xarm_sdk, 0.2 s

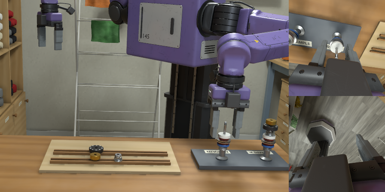R 362 -340 219, 0 0 -100, 0 -100 0, 94. L 365 443 88, 0 0 -100, 73 -68 0, 48. Base. Camera 1221 926 420, -72 -65 -25, -68 73 5
right.set_servo_cartesian([361.8, -340.2, 218.7, 180.0, -0.1, 0.0])
right.set_gripper_position(850)
left.set_servo_cartesian([365.1, 442.8, 87.9, 180.0, -0.1, 46.9])
left.set_gripper_position(433)
base.move(0.0, 0.0, 0.0)

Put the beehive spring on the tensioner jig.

right.set_servo_cartesian([361.9, -340.3, 218.6, 180.0, -0.1, 0.0])
left.set_servo_cartesian([365.1, 443.0, 99.8, 180.0, 0.0, 46.9])
